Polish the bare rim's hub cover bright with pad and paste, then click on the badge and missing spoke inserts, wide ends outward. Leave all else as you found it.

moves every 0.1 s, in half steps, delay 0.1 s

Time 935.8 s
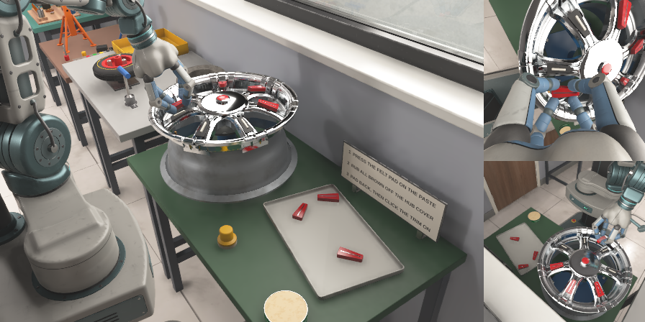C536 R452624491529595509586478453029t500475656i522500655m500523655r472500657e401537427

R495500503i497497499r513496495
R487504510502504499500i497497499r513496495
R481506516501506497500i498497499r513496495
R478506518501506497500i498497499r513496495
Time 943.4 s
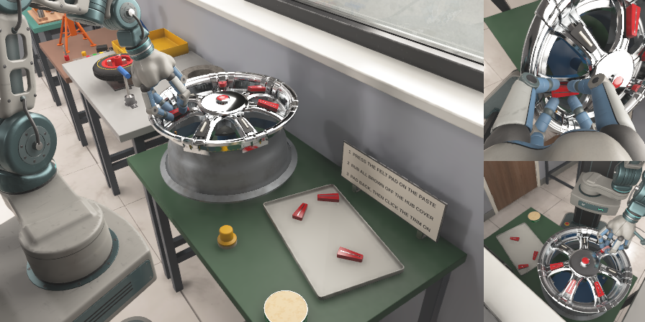C536 R449633498531595509580479444027t500475656i521500655m500522655r472500657e397539437

Ri500497500m498500500r513496495
R502502499500502500500i500497500m498500500r513496495
Ri500497500m498500500r513496495
Ri500497500m498500500r513496495
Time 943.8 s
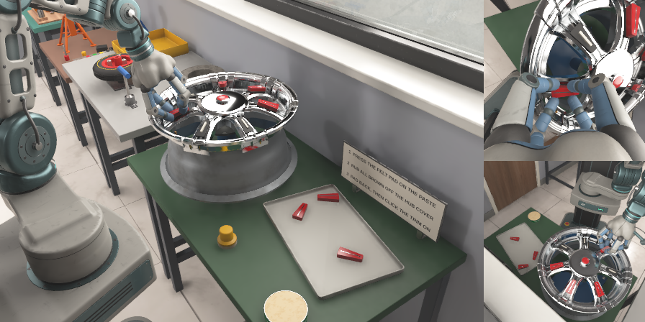C536 R449633498531595509580479444028t500475656i521500655m500522655r472500657e397539437

Rt500506497i500498500m498500500r510497496
Rt500502499i500499500m499500500r504499499
Rt500499500i501500500m500501500r499500500
Rt500497500i503500500m500503500r497500500
Rt500495500i506500500m500506500r496500499
Rt500490500i514500502m500511501r492500499
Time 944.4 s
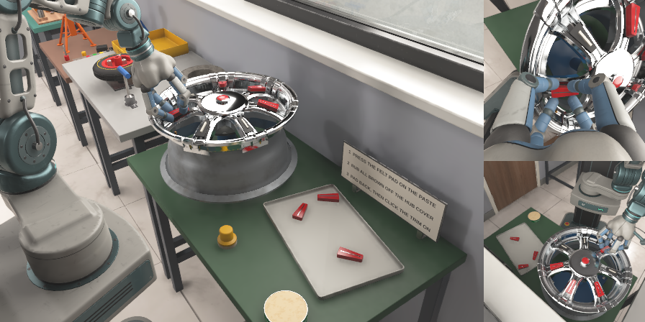C536 R449633498531595509580479444032t500473656i522500654m500524655r469500657e397539437

Rt500490501i516500503m500511502r491500500
Rt500494501i511500503r496500501
Ri505500502r500500501
Rm500503501
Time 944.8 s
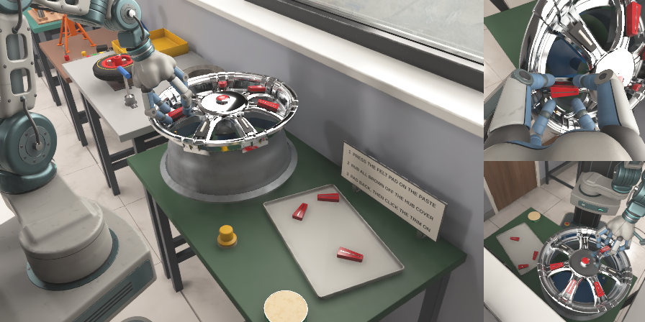C536 R449633498531595509580479443052t500463657i536500657m500534657r462500657e397539438

hold
hold
R497494499
R496486500
R495484499
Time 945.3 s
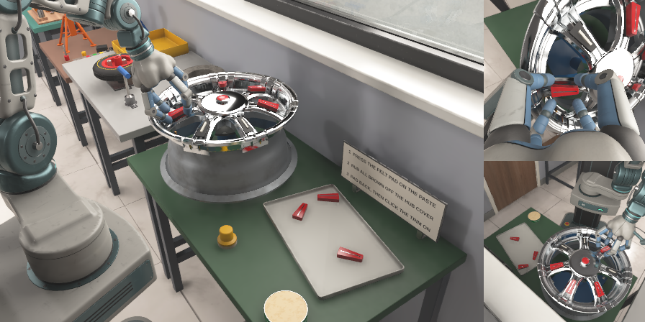C536 R449633498531595509580479443054t500463657i537500658m500536657r463500658e397539437

R495488496
hold
hold
hold
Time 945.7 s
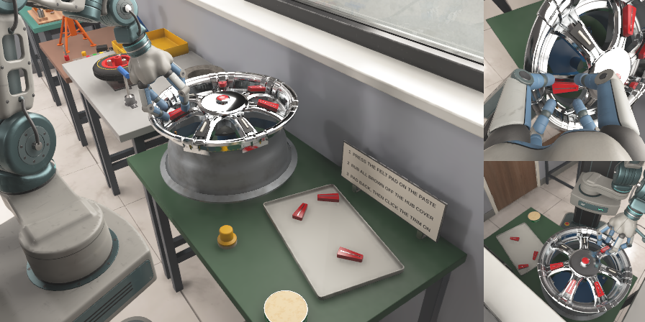C536 R448631498531595509580479444054t500463657i537500658m500536657r463500658e396539436

R500498500t500505500i493500500m500494500r506500500
Rt500511500i487500500m500488500r512500500
Rt500511500i487500500m500488500r512500500
Rt500511500i487500500m500488500r512500500
Rt500511500i489500500m500488500r512500500
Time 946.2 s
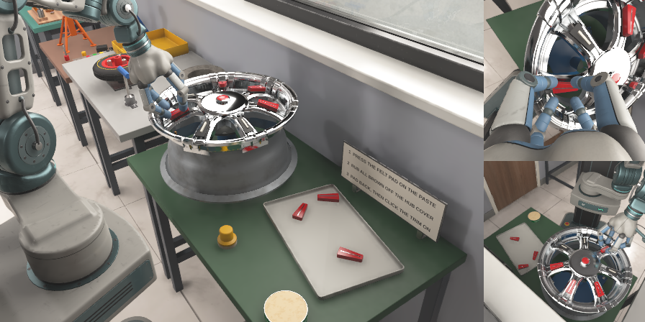C536 R448630498531595509580479443036t500472657i527500658m500527658r472500658e396539436

Rt500510500i494500500m500495500r506500500
Rt500505500i495500500m500494500r506500500
Rt500501499i496500498m500496498r504500498
Rt500505497i489500495m500489495r511500495
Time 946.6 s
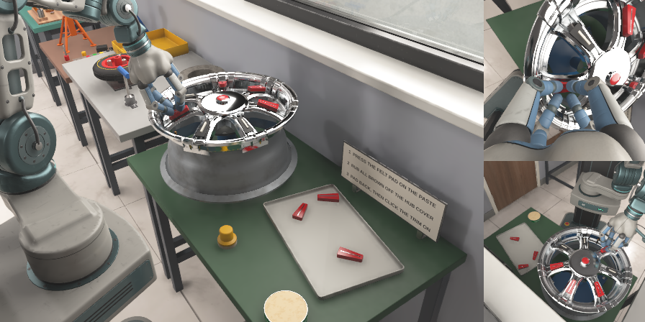C536 R448630498531595509580479443015t500483657i517500658m500518658r483500658e396539436

R503504501t500502499i496500498m500497498r504500498
R503508501t500505499i492500497m500493497r507500497
R503510501t500508497i488500494m500488494r511500494
R503510501t500509495i486500492m500486492r513500492
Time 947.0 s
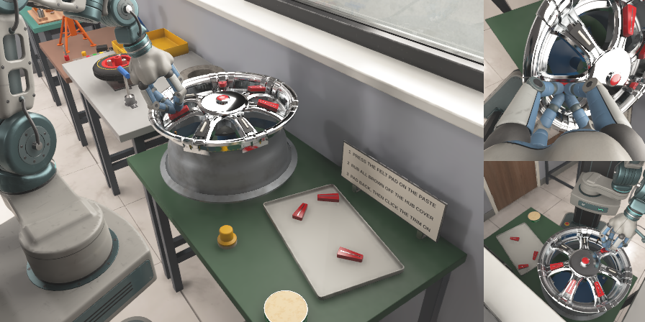C536 R448631498531595509580479443007t500486656i512500655m500513655r488500655e396539436

R504514500t500496502i506500503m500504503r495500503
R509518499i506500503m500505503
R510524501i507500503r494500503
R510530501t500495503m500506503
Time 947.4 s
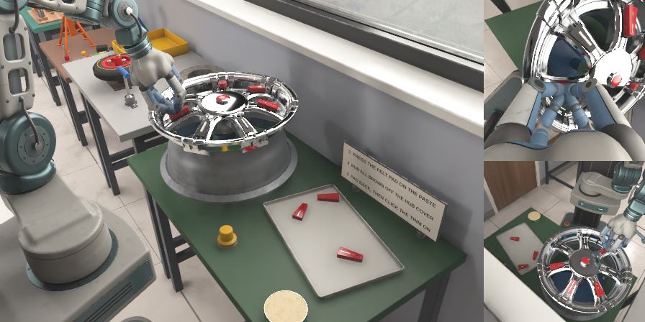C536 R448632498531594509580479444004t500488655i511500655m500511655r489500655e396539437

R510530501i507500503m500507503r494500503
Rt500494504i508500504m500508504r493500504
R512528500t500493504i509500504r492500504
Rt500492505m500509505r491500505
Rt500491505i510500505m500510505r490500505
R507516500t500476504i525500504m500525504r475500504
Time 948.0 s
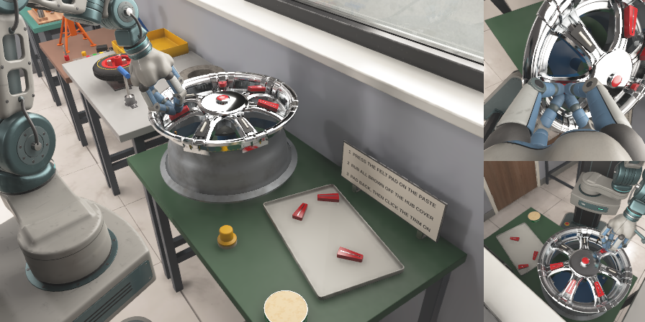C536 R448632498531594510580479444004t500488655i512500655m500512655r489500655e396539437

R501492497t500463503i539500503m500539503r461500503
R498472489498502501500t500461501i541500501m500541501r459500501
R504452479501504502500t500483499i517500499m500514499r476500499
R528446456506508506500t500503499i497500499m500496499r501500499
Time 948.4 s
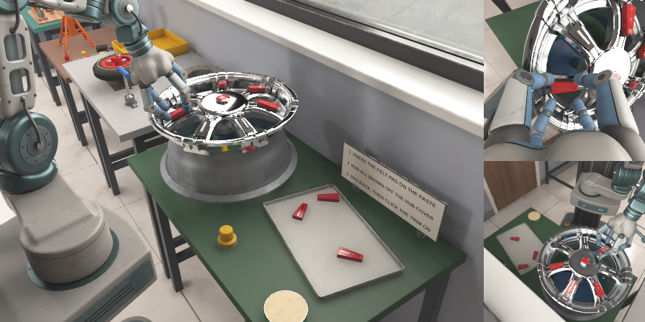C536 R449630497531595508580479443068t500456659i543500659m500543659r458500659e396539435

R557454432511512510500t500511500i489500500m500489500r511500500
R578466412513518511500i491500500r511500500
R589474406513520511500
R593484406509520511500t500502500r503500500
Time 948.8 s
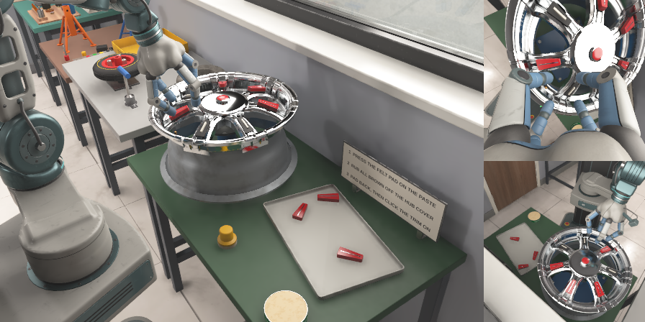C536 R461619482526596513574489434059t500461658i540500658m500539658r460500658e395537424

R596492407508520509500
R597500408508520509500
R597508408505520509500
R599520412503520510500
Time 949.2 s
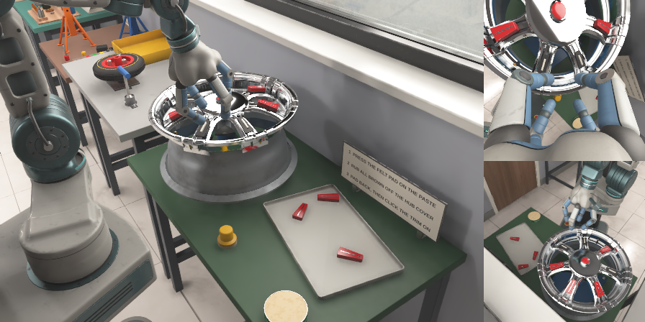C536 R480618463521596516564499424057t500462658i539500658m500538658r462500658e404537428

R598532415503520510500
R597544420502518508500
R594556427500518507500
R591568433498516508500e614520493
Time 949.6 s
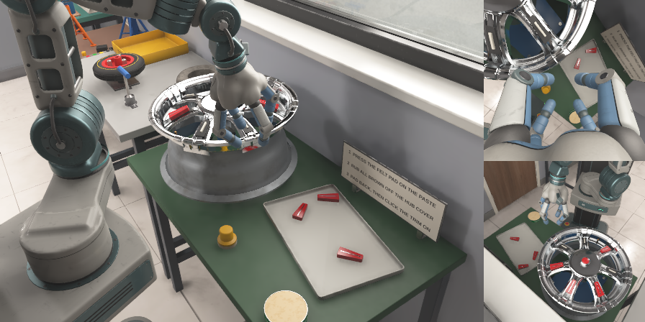C536 R498624447517597516555504416057t500462658i539500658m500538658r462500658e420537430

R589576439496516509500e619528490
R587580442493514509500e620536488
R586586445493514509500e621544485
R585592450493512509500
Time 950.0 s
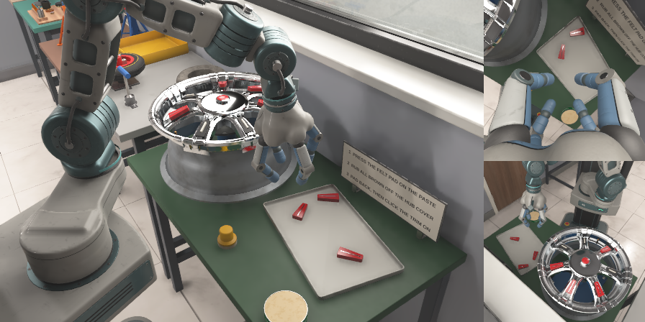C536 R519641432510599511544505410057t500462658i539500658m500538658r462500658e452545426

R582594454491512508500
R580592458489510509500
R576592460491510508500
R568582465492508507500
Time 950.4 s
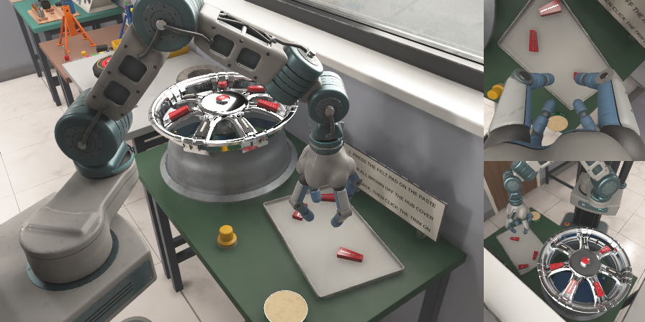C536 R536661422503600504536503407057t500462658i539500658m500538658r462500658e476558423

R552566474493508504500
R533542485494504501500
R516520495
hold
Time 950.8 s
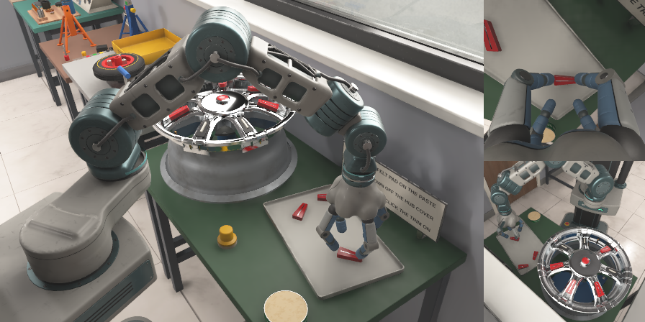C536 R545673416499600500531500405057t500462658i539500658m500538658r462500658e487566421

hold
hold
R498514501
R498530501
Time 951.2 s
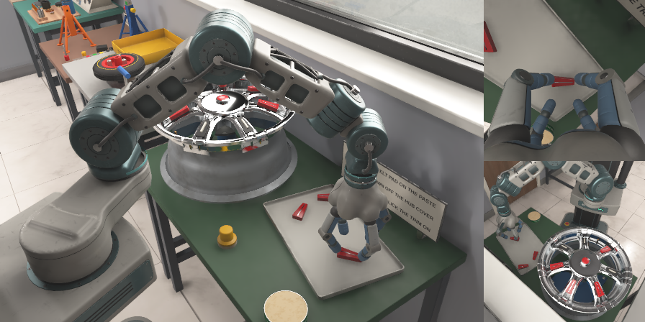C536 R545673417500600500532500405057t500462658i539500658m500538658r462500658e487566422

R498538501
R501534502
R500526500
R500520500
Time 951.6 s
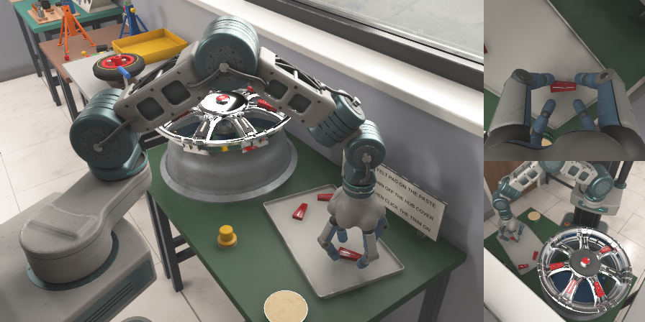C536 R545680417500600500532500405057t500462658i539500658m500538658r462500658e489570421

hold
hold
hold
Rt500512500i487500500m500487500r512500500
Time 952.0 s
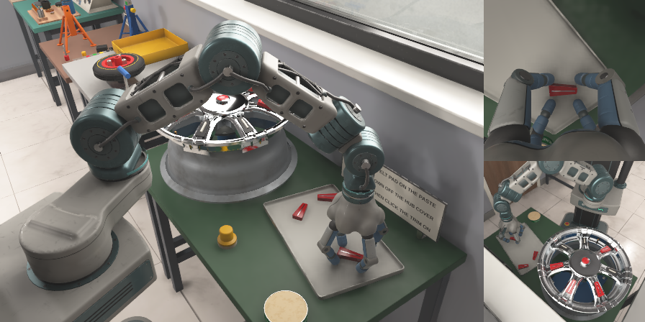C536 R545682417500600500532500405057t500462658i539500658m500538658r462500658e490571421

hold
Rt500513500i487500500m500486500r513500500
Rt500511499i488500499m500487499r513500499
Rt500503498i497500498m500496498r504500498
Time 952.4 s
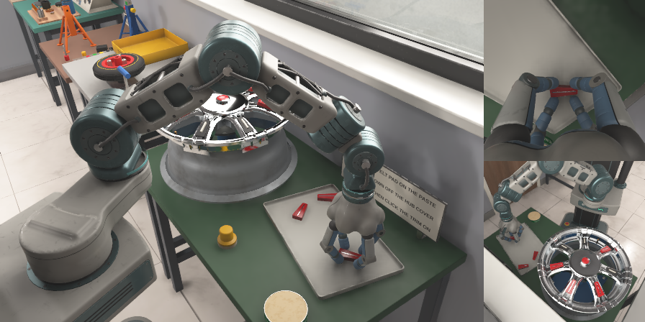C536 R545682417500600500532500405031t500474659i524500658m500524658r472500659e490571421

Rt500504496i495500496m500495496r509500495
R500504500t500507495i492500494m500493494r513500492
Ri493500496m500493496r513500494
R500488500
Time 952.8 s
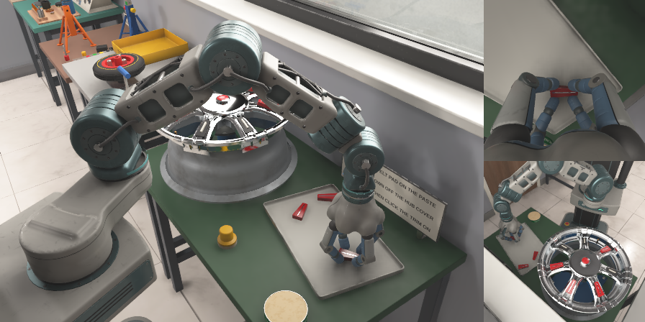C536 R545682417500600500532500405028t500474656i522500655m500522655r472500657e490571421

R500464500i495500498m500495498
R495442507
R486430520502502496500
R474418534503504494500
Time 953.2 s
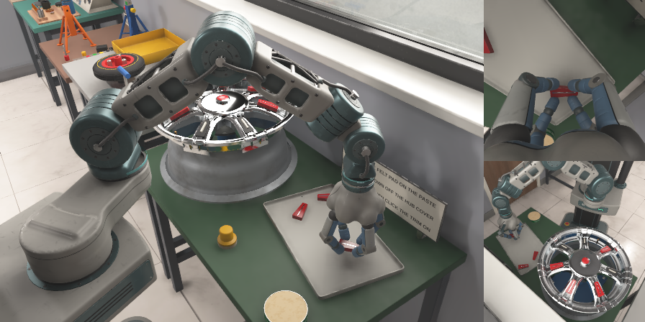C536 R545674418501600500532500405028t500474656i522500655m500522655r473500657e487567422

R460404547504506491500e417444525
R450396557504506491500
R446396562501506490500
R445402565502506492500
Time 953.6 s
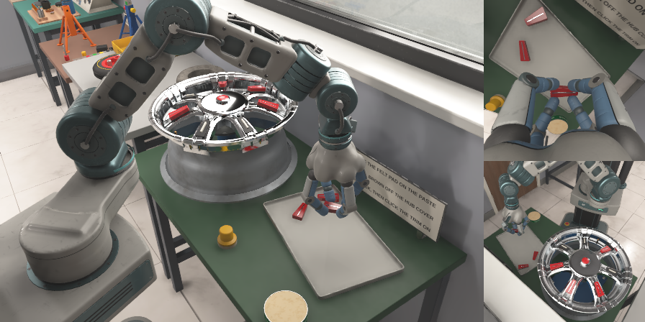C536 R535651430509600502527500404028t500474656i522500655m500522655r473500657e465552428

R441406569502506492500
R436410572500506493500m499496499r512499495
R432416577497504495500i496499499m499496499r513499495
R430424583495504496500m499495498
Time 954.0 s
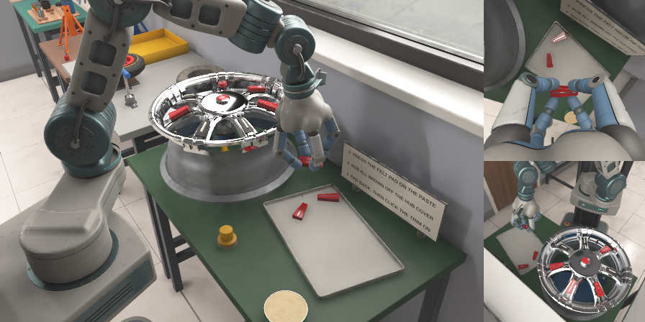C536 R522632445515599502523499403028t500474656i522500655m500522656r473500657e445543434

R428430586496504498500i496499499m499495498r513499495
R423440589496504498500i495499498m499495498r513499495
R420454593494504497500i495499498m498495498r513499495
R416466598492504498500i495499498m498496498r513499495
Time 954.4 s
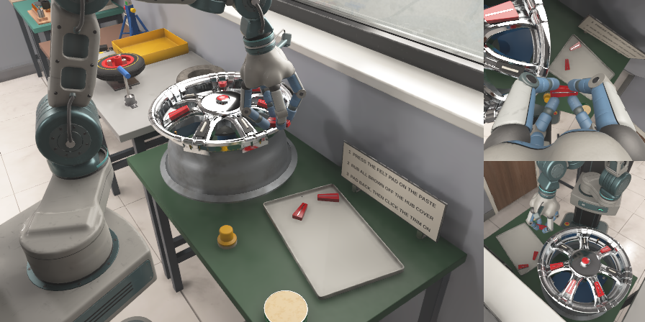C536 R508620461518598499521496402028t500474656i522500656m500522656r473500657e432540437

R415478601489504497500i495499498m498496498r513499494
R414488599489504497500i495499498m498496498r513499494
R413496600487504498500i496499498m498496498r513499494
R411504598487504498500i496499498m498496498r513499494
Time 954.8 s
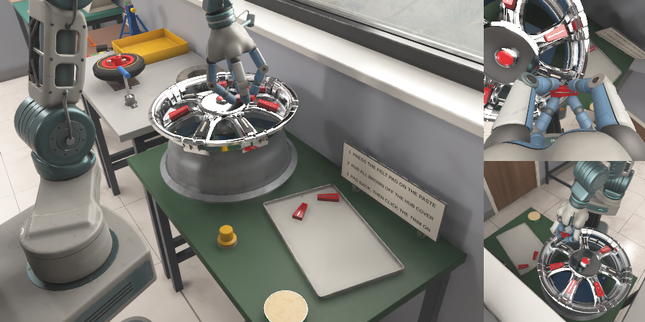C536 R490616481520598492517488402028t500474656i522500656m500522656r473500657e422540443

R410512599487502498500i496499498m498496498r513499494
R410518596489502497500i496499498m498496498r513499494
R409522595491502496500i496499498m498496498r513499494
R410524592493502495500i496499499m498496499r513499495
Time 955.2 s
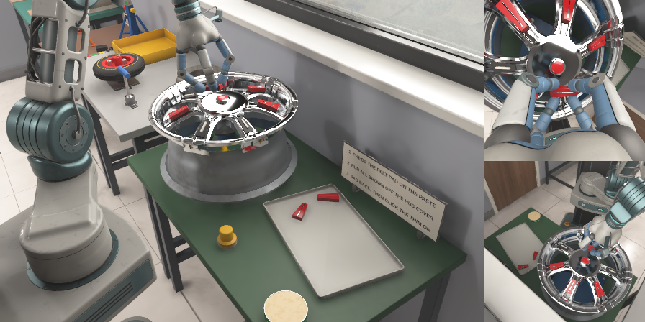C536 R471618502522596483515480403028t500474656i522500656m500522655r473500656e418545457

R413526588496502493500i496499499m498496499r513499495
R423528578499502494500i496499499m498496499r513499495
R438524560i496499498m498496498r513499494
R459516538502500499500i496499498m498496498r513499494
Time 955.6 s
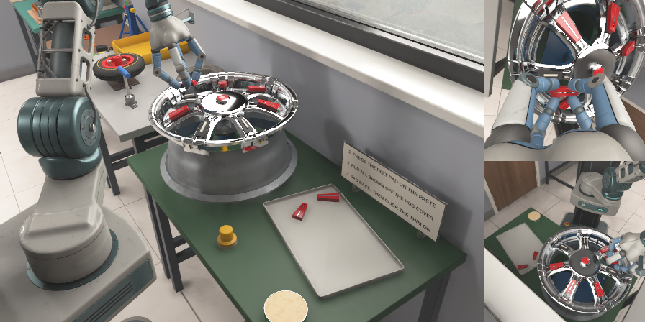C536 R452624520526595480513476404028t500474656i522500656m500522656r473500657e414556476

R481508516i496499498m498496498r513499494
Ri496499498m498497498r513499494
Ri496499498m498497498r513499494
Ri496499499m498497499r513499495
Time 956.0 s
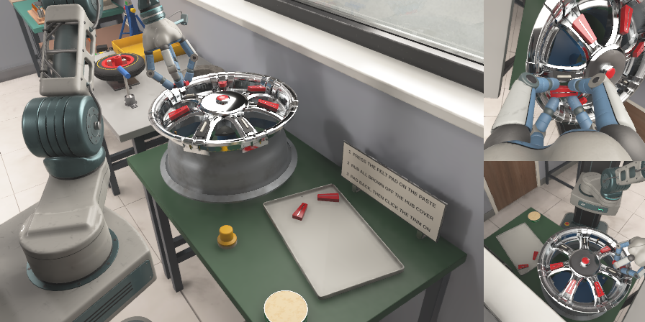C536 R450626522526595481513477403029t500474656i522500656m500522655r473500656e412557477

R501500502i496499499m498497499r513499495
R510508508502502499500i496499499m498497499r513499495
R520518514502504499500i496499498m498496499r514499494
R520524511502504499500i496499498m498496499r514499494e507508508
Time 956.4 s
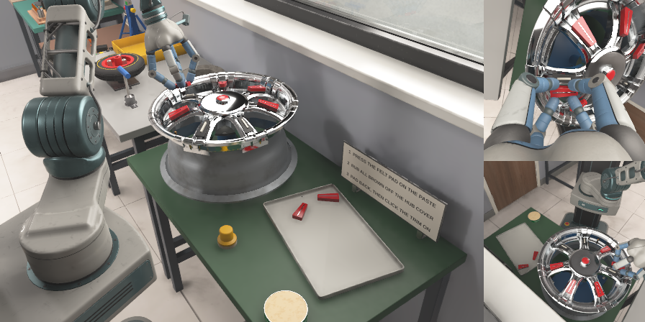C536 R451627524526595481511478403029t500474656i522500656m500522656r473500656e413559478

R519526505i496499498m498497499r514499494e501502497
R511520498t500507497i497499499m498497499r514499494
R504514500i497499499m497497499r514499494
R502510499i497499499m497497499r514499494
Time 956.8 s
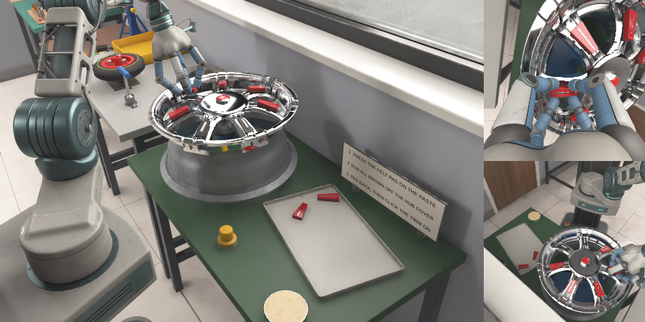C536 R454632524526595481510478403029t500475656i523500656m500522656r473500656e413559478

R503508498i497499498m497497498r514499494
R502504499i497499498m497497498r514499494
Ri497499499m497497499r514499494
Ri497499499m497497499r514499494
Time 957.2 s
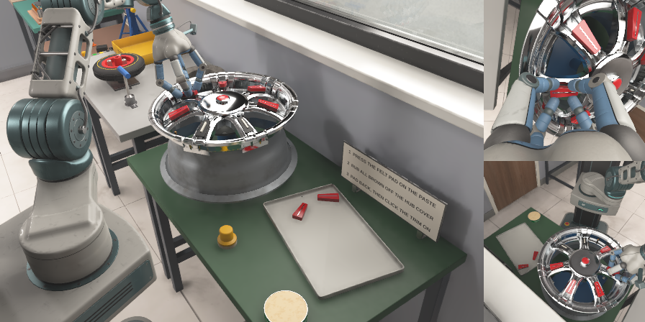C536 R454633524526595481510478403029t500475656i522500655m500522656r473500656e412559477

Ri498499499m497497499r514499494
Ri498499499m497496498r514499494
Rt500504499i499499500m499498500r507499498
Rt500499500i500500501m500500501r501500500
Rt500498500i502500500m500502500r498500500
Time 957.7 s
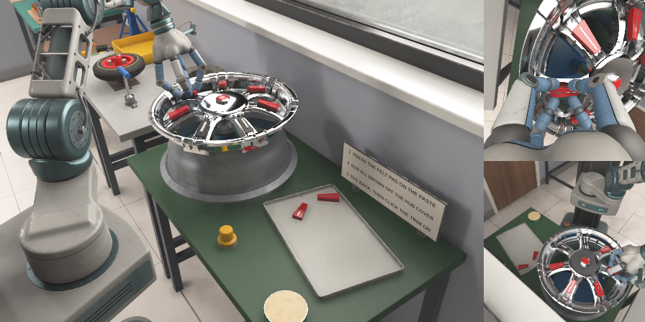C536 R454633524526595481510478403029t500474656i522500656m500523656r472500657e412559477

Rt500496500i504500500m500504500r496500500
Rt500492500i511500500m500511500r493500500
Rt500492501i510500501m500513501r492500500
Ri508500501m500509501r493500500
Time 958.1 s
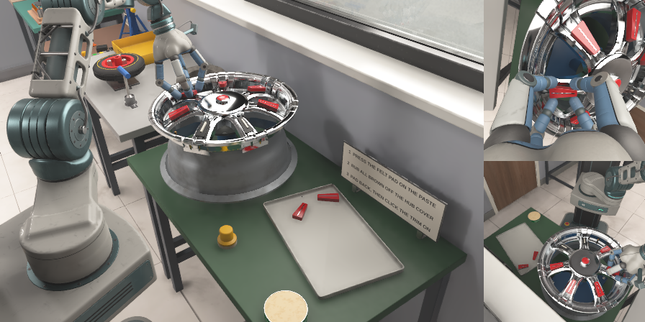C536 R455633524526595481510478403042t500468657i529500656m500529657r467500657e412559477

Ri505500501r499500500
hold
hold
R498494501
R497486502
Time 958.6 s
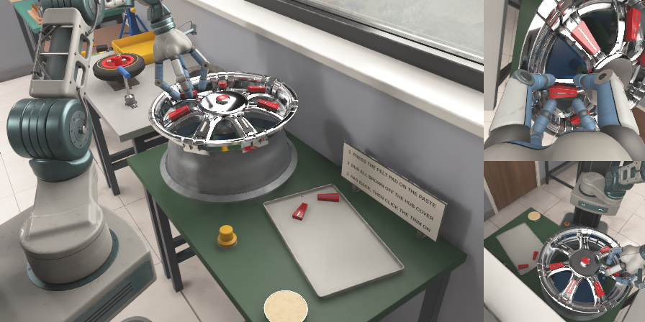C536 R455633524526595481510478403052t500464657i535500657m500536657r464500657e412559477

R493486504500502500500
R492490502
R494494501
hold
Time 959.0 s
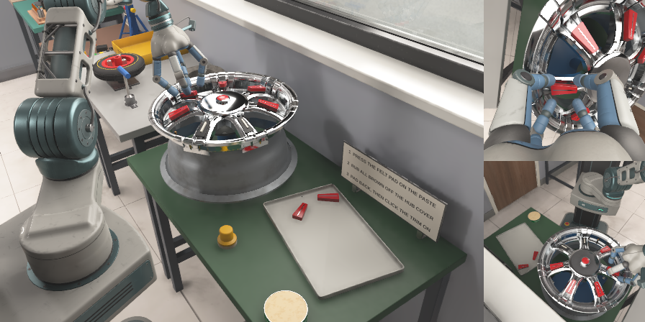C536 R453631525526595481510478403052t500464657i535500657m500536657r464500657e413559478

hold
hold
hold
Rt500512500i489500500m500489500r511500500
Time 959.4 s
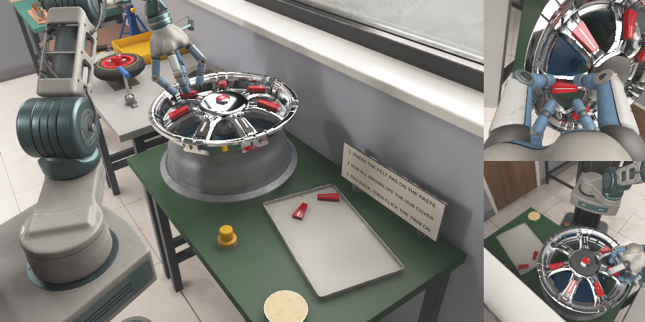C536 R453630525526595481510478403052t500464657i535500657m500536657r464500657e413559478

Rm500488500
Rt500512500i489500500m500488500r511500500
Rt500511500i488500500m500488500r512500500
Rt500505500i490500500m500495500r510500500
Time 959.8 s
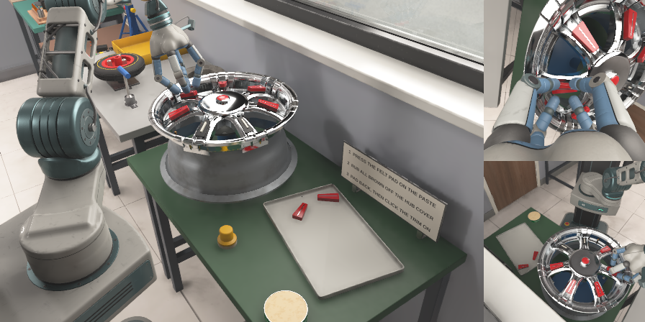C536 R453630525526595481510478403028t500477658i525500657m500524657r475500657e413559478

Rt500506500i495500500m500495500r505500500
Rt500501500r502500500
Rt500505498i495500497m500493497r505500497
Rt500501500i498500500m500497500r502500500
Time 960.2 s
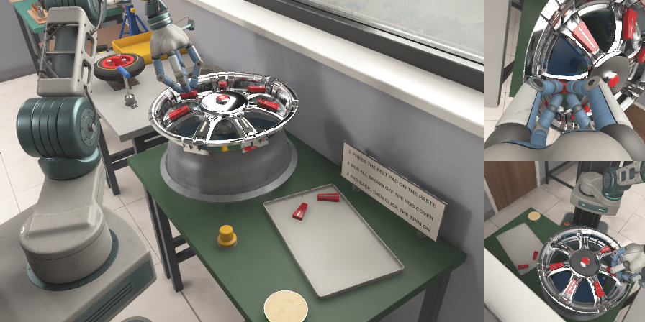C536 R453630525526595481510478403016t500483658i518500657m500518658r482500657e413559478

Rt500505498i494500497m500494497r506500497
R502502499t500507496i489500495m500490495r511500495
R502506499t500499500i501500501m500501501r499500501
R502508499
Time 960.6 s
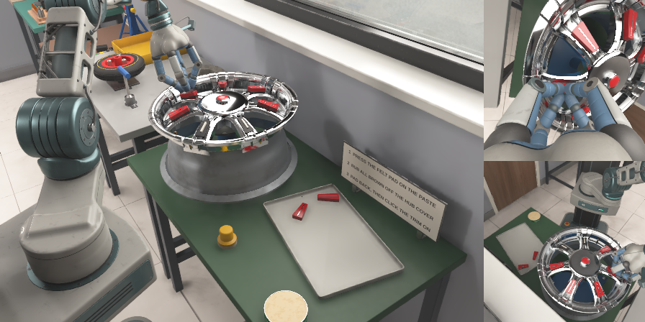C536 R453631525526595481510478403004t500488655i511500655m500512655r489500654e413559478

R503510498
R504512495
R506520494t500498502i503500502m500503502r498500502
R509524495t500497502r497500502
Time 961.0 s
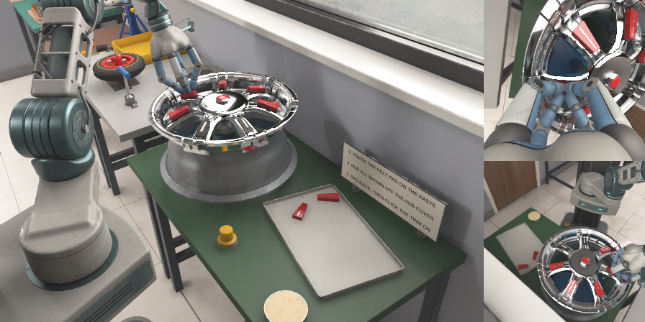C536 R453631524527595482510479403008t500486656i513500656m500513656r486500656e411559477

R509530495i504500502m500504502
R509532495r496500502
R509532495t500496503i505500503m500505503
Rr495500503
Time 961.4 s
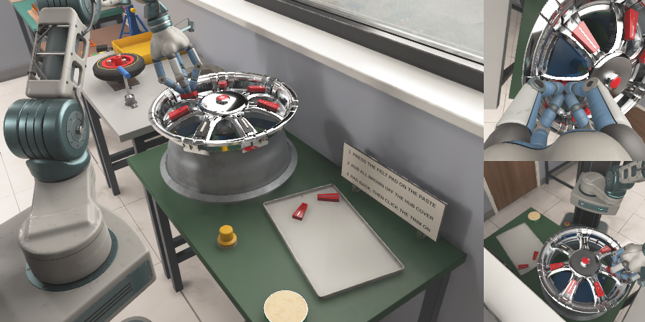C536 R453632524527595483510480403008t500486657i513500656m500513656r486500656e411559477

Ri506500503m500506503
Rt500495502i506500503m500506503r494500503
R509530495t500488502i513500503m500513503r488500503
R505512501494500501500t500475502i528500503m500528503r473500503
R500494504494498501500t500465501i537500501m500537502r464500502
R499478505498496501500t500467500i534500501m500529501r463500501
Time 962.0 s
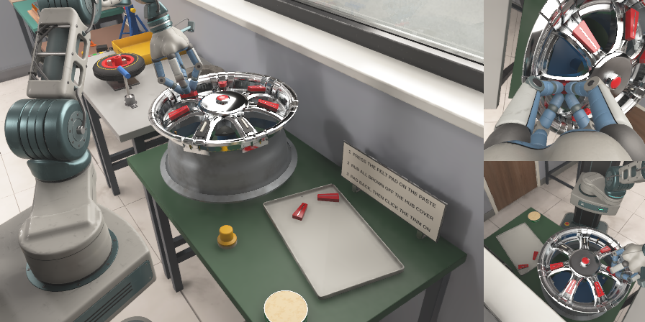C536 R453632524527595482510479403020t500480656i518500656m500520657r482500656e412559477

R493464500501496502500t500491499i508500499m500507499r481500499
R509456483502494503500t500506500i495500499m500495499r502500499e524468477
R538456466502494503500t500510501i490500500m500492500r511500500e528450453
R564454439505496504500m500495500e528438428
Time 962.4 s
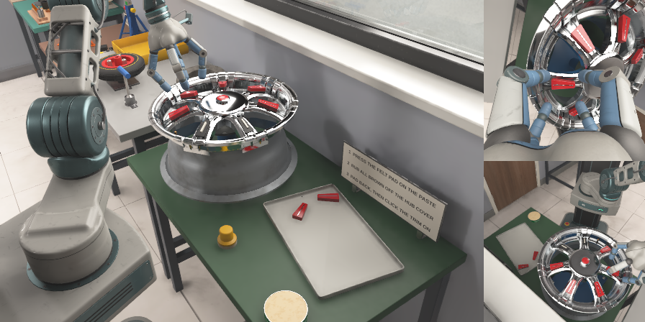C536 R453625524526595483514479403069t500455657i545500658m500543658r451500657e415557477

R580458423506498506500t500503500r506500500e530440413
R589466411509500507500
R594472408510504506500
R592478407513506506500
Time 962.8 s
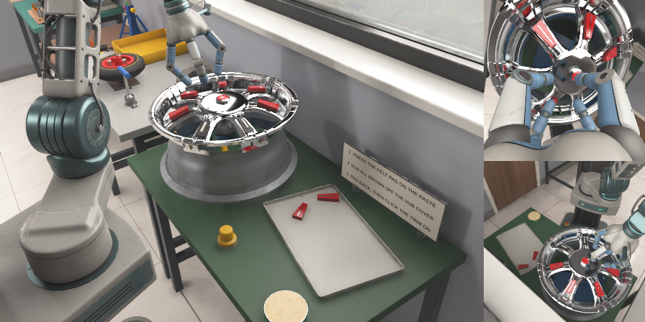C536 R472616507522597488516484403058t500462658i538500658m500539658r462500658e423542455

R592484407513506506500
R593490406515508505500
R592498407513508506500
R592506407513510506500
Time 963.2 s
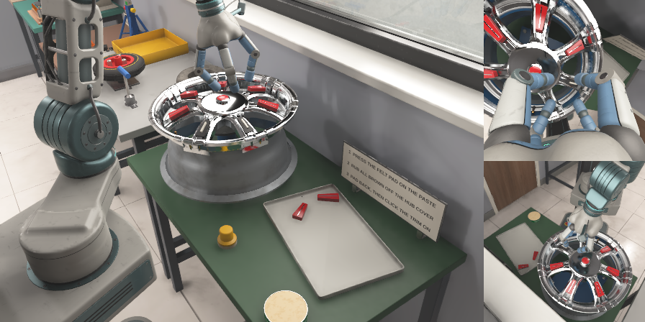C536 R491613488518598497511495401057t500462658i538500658m500538658r462500658e429538440

R592514407514510508500
R588526409511510507500
R585540411510510508500
R578560420508510509500
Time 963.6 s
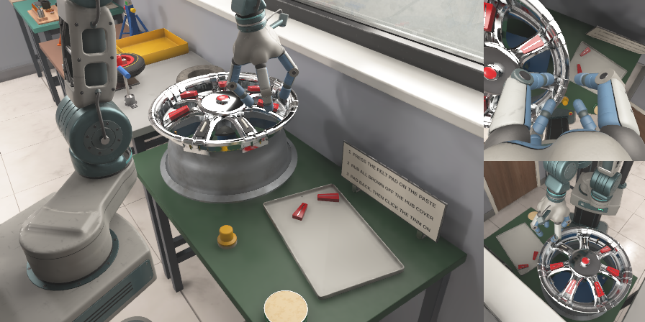C536 R509617469513599504504503400057t500462658i538500658m500538658r462500658e440538434

R571578428506508510500
R558598445503504510500
R543612459501498509500
R525622476498490508500
